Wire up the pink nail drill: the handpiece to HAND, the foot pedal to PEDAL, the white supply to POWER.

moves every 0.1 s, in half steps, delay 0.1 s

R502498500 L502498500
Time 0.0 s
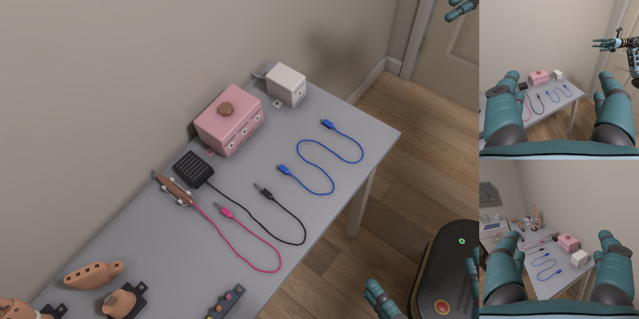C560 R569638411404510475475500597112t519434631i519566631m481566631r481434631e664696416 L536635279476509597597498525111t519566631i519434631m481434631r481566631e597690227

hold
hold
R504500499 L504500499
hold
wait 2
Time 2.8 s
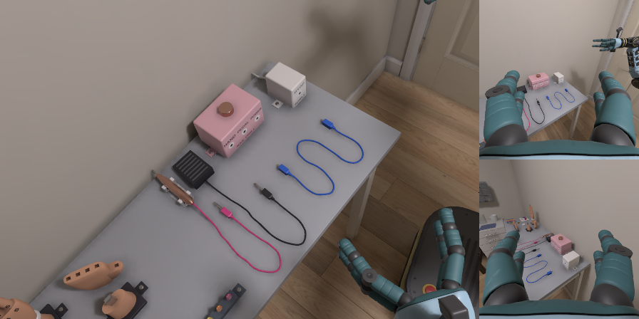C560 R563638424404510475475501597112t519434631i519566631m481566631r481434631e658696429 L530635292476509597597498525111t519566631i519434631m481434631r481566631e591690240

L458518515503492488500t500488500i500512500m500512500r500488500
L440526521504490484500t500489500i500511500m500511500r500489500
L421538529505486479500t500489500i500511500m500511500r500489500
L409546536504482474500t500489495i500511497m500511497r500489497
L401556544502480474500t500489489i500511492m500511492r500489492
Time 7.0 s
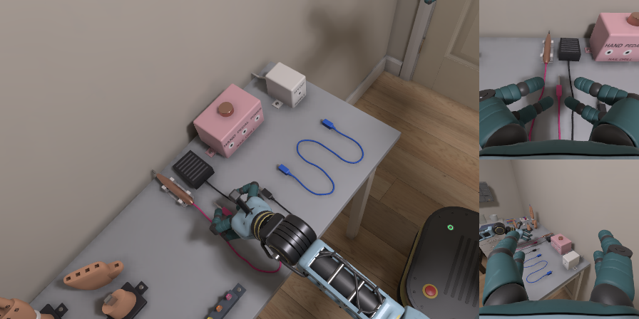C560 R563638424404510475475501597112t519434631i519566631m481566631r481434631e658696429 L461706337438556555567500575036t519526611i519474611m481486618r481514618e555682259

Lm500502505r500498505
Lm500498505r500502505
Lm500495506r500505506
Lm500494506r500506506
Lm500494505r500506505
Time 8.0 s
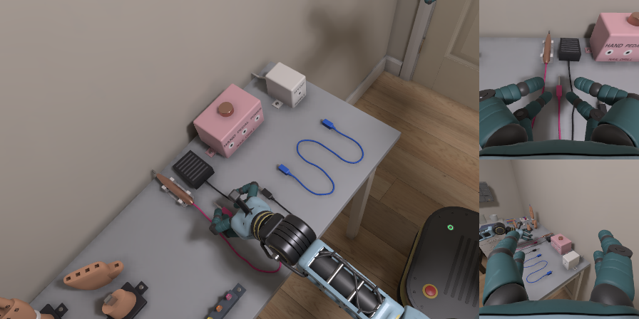C560 R563638424404510475475501597112t519434631i519566631m481566631r481434631e658696429 L461706337438556555567500575036t519526611i519474611m481481631r481519631e555682259

L488540516
L486542515
L489538512
L492528506
L499524504
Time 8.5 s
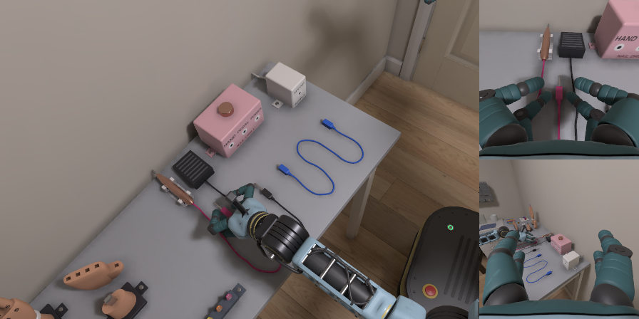C560 R563638424404510475475501597112t519434631i519566631m481566631r481434631e658696429 L457714339438556555566500575036t519526611i519474611m481481631r481519631e554684264

L500520502
L500518502
L500512500
hold
hold
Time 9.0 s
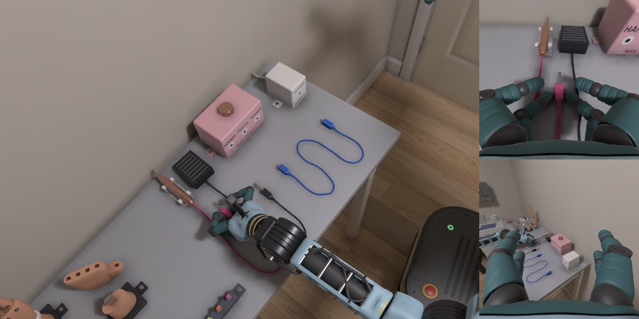C560 R563638424404510475475501597112t519434631i519566631m481566631r481434631e658696429 L457719340438556555566500575036t519526611i519474611m481481631r481519631e554685266

hold
Lm500508500r500492500
Lm500524490r500476490
Lm500524489r500476489
Lm500523488r500477488
Lm500523488r500477488
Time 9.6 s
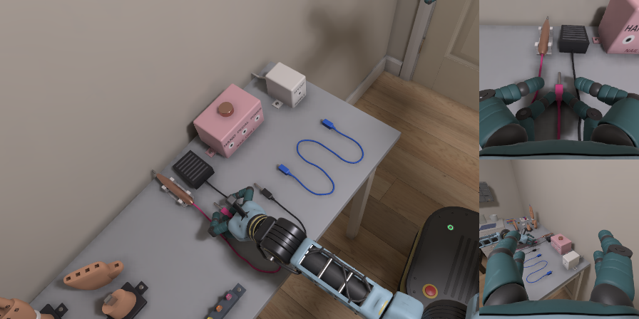C560 R563638424404510475475501597112t519434631i519566631m481566631r481434631e658696429 L457719340438556555566500575036t519526611i519474611m481488629r481512629e554685266

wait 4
L505488503
L508476508
L514458518
L520448527
L535450545
L547460562
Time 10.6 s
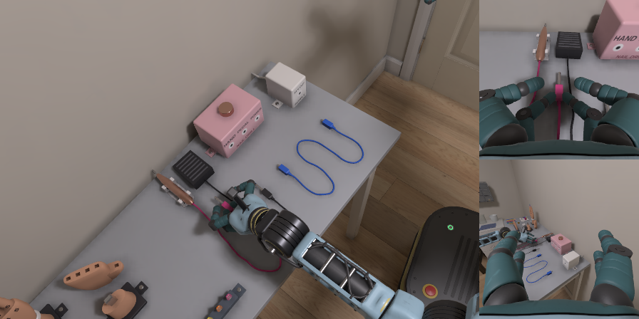C560 R563638424404510475475501597112t519434631i519566631m481566631r481434631e658696429 L459713343438556555566500575036t519526611i519474611m481488629r481512629e554685266

L559478580502500500500
L567490592e512524546
L567500592e513524550
L558504586501500502500e512522552
L535506570e506514551
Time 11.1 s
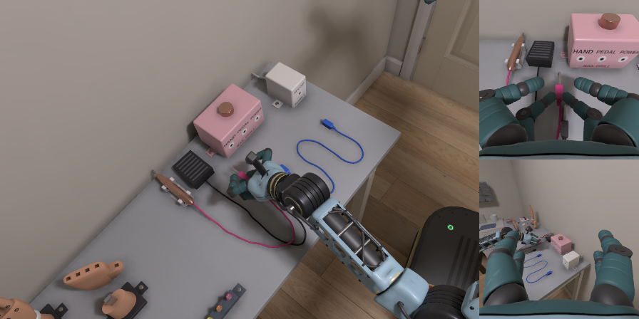C560 R563638424404510475475501597112t519434631i519566631m481566631r481434631e658696429 L470709360438556555566500575036t519526611i519474611m481488629r481512629e556689274

L509508556
L491508539
L484508525
L489504512
hold
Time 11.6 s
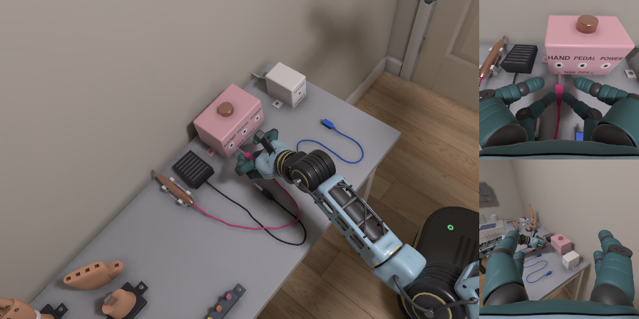C560 R563638424404510475475501597112t519434631i519566631m481566631r481434631e658696429 L472711372437555555566500575036t519526611i519474611m481488629r481512629e556690284

hold
hold
L493498503
L486496505
L483496510
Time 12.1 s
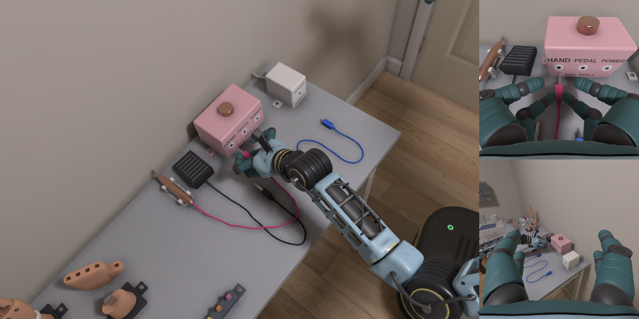C560 R563638424404510475475501597112t519434631i519566631m481566631r481434631e658696429 L471711373437555555566500575036t519526611i519474611m481488629r481512629e555690285

L487498511
L489500512
L487500511
L487500513
L484498515
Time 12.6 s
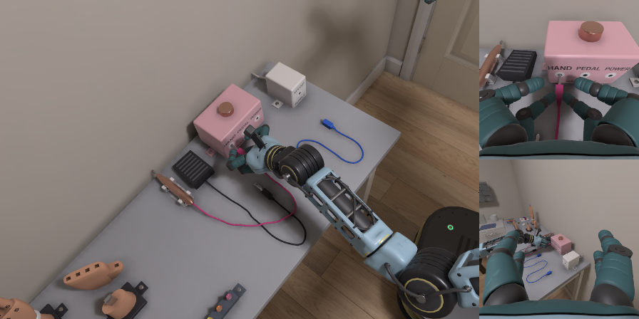C560 R563638424404510475475501597112t519434631i519566631m481566631r481434631e658696429 L467711376437555555566500575036t519526611i519474611m481488629r481512629e553688289

L484498515
L482500514
L484500517
L482500516500500500500
L482500516
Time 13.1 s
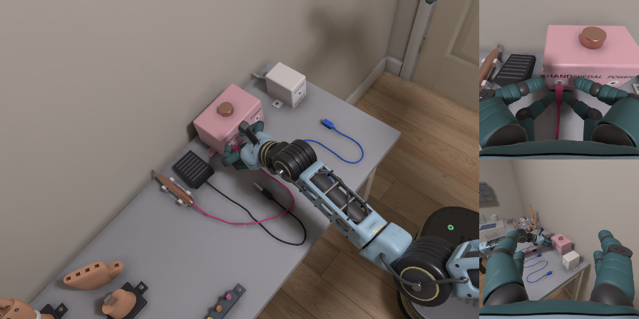C560 R564638423404509475475500597112t519434631i519566631m481566631r481434631e658696429 L464711379437555555566500575036t519526611i519474611m481489629r481512629e551685294

L484500515
hold
L490500508
hold
hold
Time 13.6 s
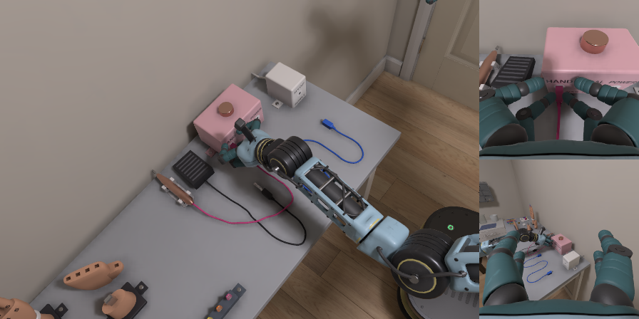C560 R564638423404509475475500597112t519434631i519566631m481566631r481434631e658696429 L463711380438556555566500575036t519526611i519474611m481489629r481512629e550684296

hold
L495500503
L500498500
L503498497
L505498495
hold
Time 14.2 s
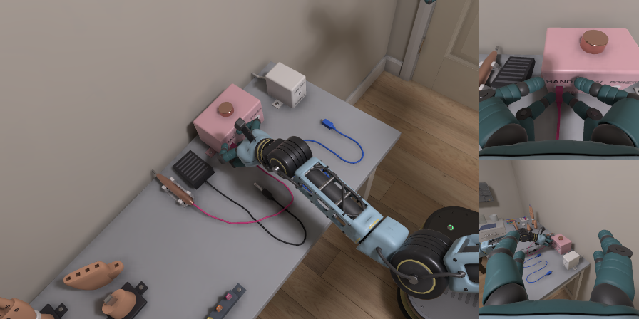C560 R563638424404510475475501597112t519434631i519566631m481566631r481434631e658696429 L463711380438556555566500575036t519526611i519474611m481489629r481512629e551684296

hold
L503498497
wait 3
Lm500505497r500495497
Lm500487499r500513499
Lm500489497r500511497
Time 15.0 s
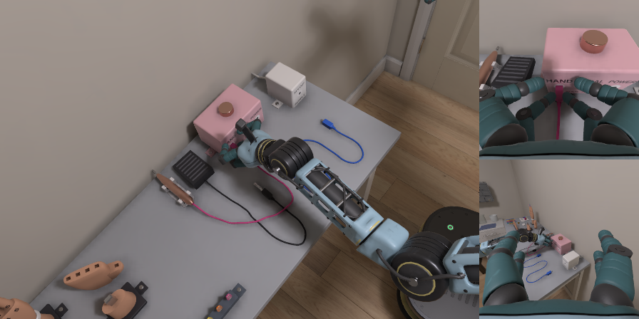C560 R563638424404510475475501597112t519434631i519566631m481566631r481434631e658696429 L463711380437555555566500575036t519526611i519474611m481488629r481512629e551685295

Lm500490497r500510497
Lm500495501r500505501
Lm500500503r500499503
Lm500502504
Lm500503502r500496502
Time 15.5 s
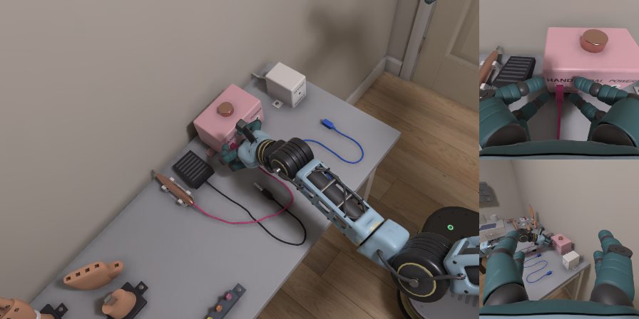C560 R563638424404510475475501597112t519434631i519566631m481566631r481434631e658696429 L463711380437555555566500575036t519526611i519474611m481477628r481523629e551685295

Lm500502501
hold
hold
L508488492
L518478484
L530466470500502500500e502508457
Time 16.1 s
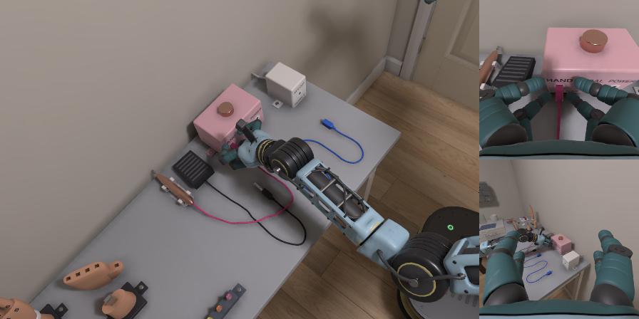C560 R563638424404510475475501597112t519434631i519566631m481566631r481434631e658696429 L463710380437555555566500575036t519526611i519474611m481480631r481520631e551685294

L537462455
L546470435500504500500
L552482418500506500500
L558494401500506498500
L560502395499506498500
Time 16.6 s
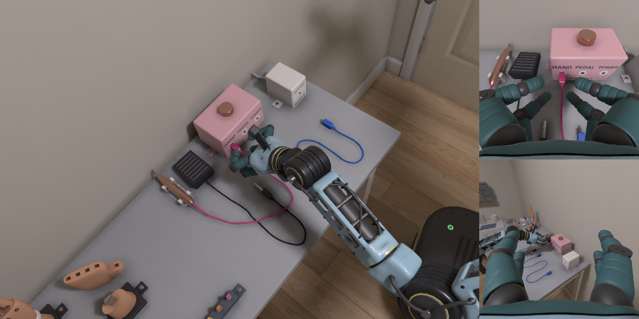C560 R563638424404510475475501597112t519434631i519566631m481566631r481434631e658696429 L472704369438555556567500574036t519526611i519474611m481480631r481519631e554689280

L556504402499506498500e533494388
L546504416498506500500
L536504436
L525504457
L514502477500502500500
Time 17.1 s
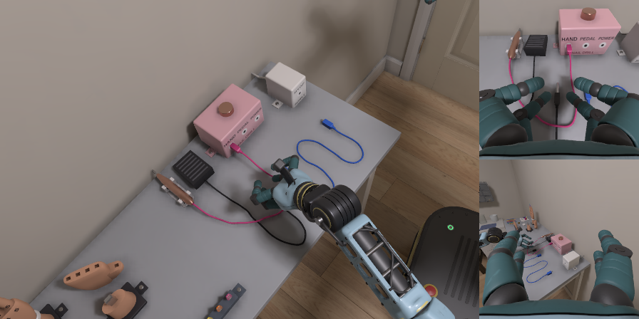C560 R563638424404510475475501597112t519434631i519566631m481566631r481434631e658696429 L483705350441556558570500571036t519526611i519474611m481480631r481519631e562688258

L507500489
hold
hold
hold
L500508502
L494520507
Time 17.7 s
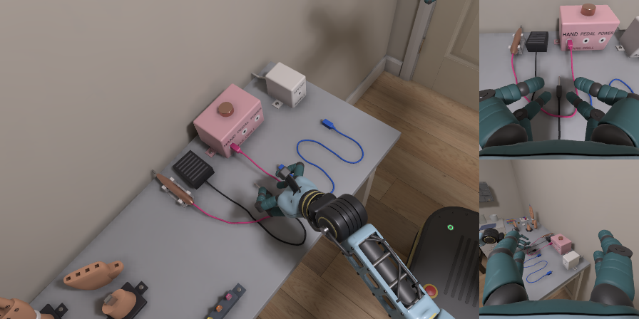C560 R563638424404510475475501597112t519434631i519566631m481566631r481434631e658696429 L485705347441556559571500571036t519526611i519474611m481480631r481519631e563687255

L489534512
L486542515
L489542514
L491538512
L494530509
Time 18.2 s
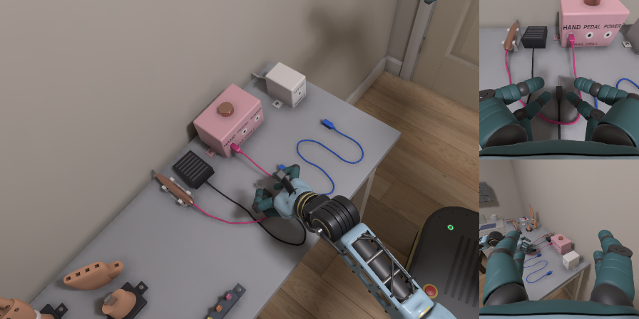C560 R563638424404510475475501597112t519434631i519566631m481566631r481434631e658696429 L483712349442556559571500571036t519526611i519474611m481480631r481519631e564690258

L497526505
L500522502
L500518500
L500512500
hold
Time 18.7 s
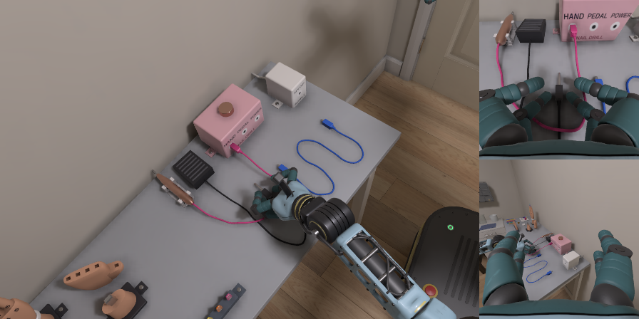C560 R563638424404510475475501597112t519434631i519566631m481566631r481434631e658696429 L481718351441556559571500571036t519526611i519474611m481480631r481519631e564691261

hold
hold
Lm500508500r500491500
Lm500523491r500476490
Lm500524489r500477489
Lm500523488r500478488
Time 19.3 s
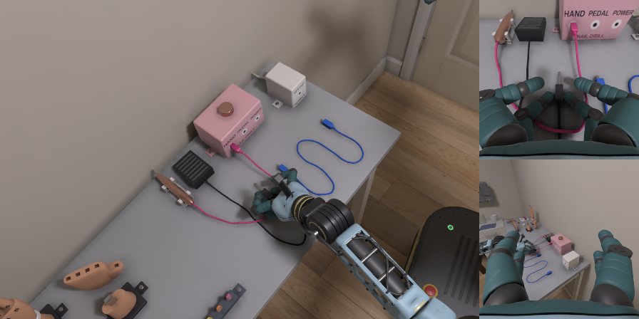C560 R563638424404510475475501597112t519434631i519566631m481566631r481434631e658696429 L481719351441556559571500571036t519526611i519474611m481487630r481512630e564692261

Lm500522488r500478487
Lm500522488
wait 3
L503486503
L503472507500498500500
L503452513
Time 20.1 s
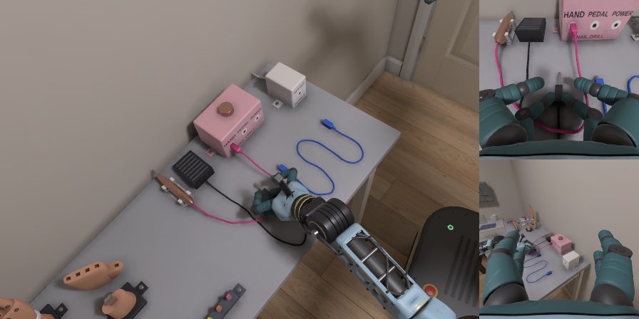C560 R563638424404510475475501597112t519434631i519566631m481566631r481434631e658696429 L481718351441556559571500571036t519526611i519474611m481488629r481511629e564692261

L506440520e480492514
L507434539500498500500e477494529
L511442558500496500500e477500552
L513464585502494500500e483510580
L515488602502492500500
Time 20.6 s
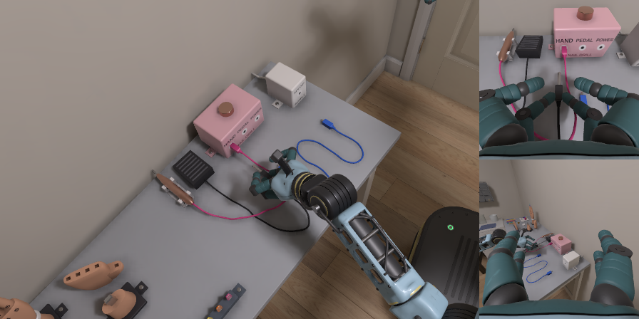C560 R563638424404510475475501597112t519434631i519566631m481566631r481434631e658696429 L482706359440556557569500572036t519526611i519474611m481488629r481511629e560691266

L513504602
L510510589500494500500
L499516566
L489520547
L482522531500498500500
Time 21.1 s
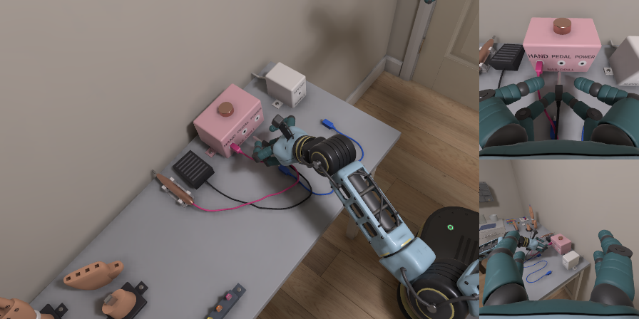C560 R563638424404510475475501597112t519434631i519566631m481566631r481434631e658696429 L483708379438556555566500575036t519526611i519474611m481488629r481511629e559693285

L483518521
L489510512
hold
hold
hold
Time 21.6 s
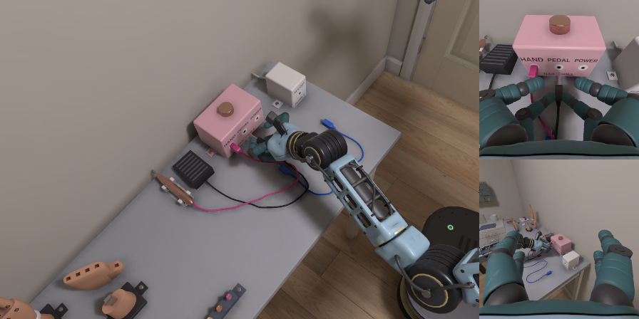C560 R563638424404510475475501597112t519434631i519566631m481566631r481434631e658696429 L480711382437556554565500576036t519526611i519474611m481488629r481511629e558692291

L495500503501500502500
L490500508501498502500
L485500511
L485500513
L485500511
L487500511
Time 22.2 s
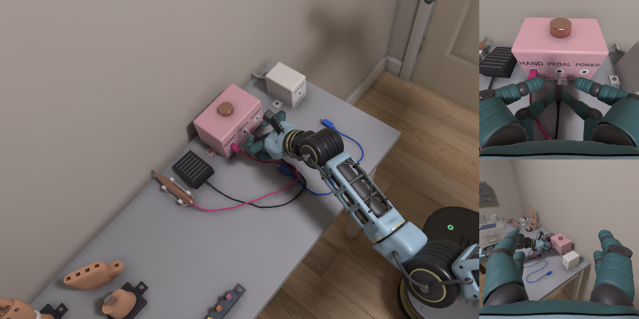C560 R563638424404510475475501597112t519434631i519566631m481566631r481434631e658696429 L477711384436555554565500576036t519526611i519474611m481488629r481511629e557691293

L487500511
L486498515
L484500515
L481498518
L481500518
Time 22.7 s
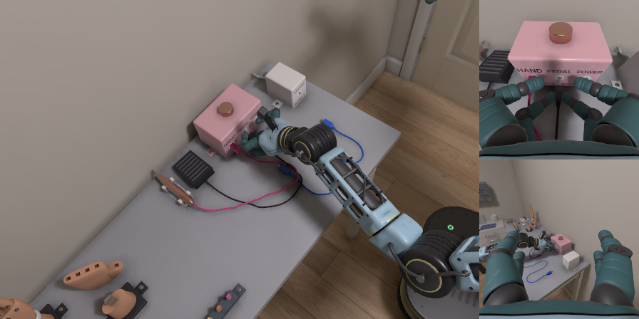C560 R564638424404509475475501597112t519434631i519566631m481566631r481434631e658696429 L474711387436555554565500576036t519526611i519474611m481488629r481511628e556689297

L482500516
L479500518
L484502515
L490498508
hold
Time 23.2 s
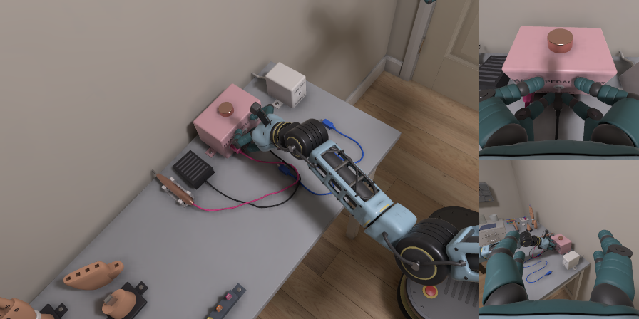C560 R563638424404510475475501597112t519434631i519566631m481566631r481434631e658696429 L471711390437556554565500576036t519526611i519474611m481488629r481510628e554686302

hold
hold
L498500501e495496497
L500498498
hold
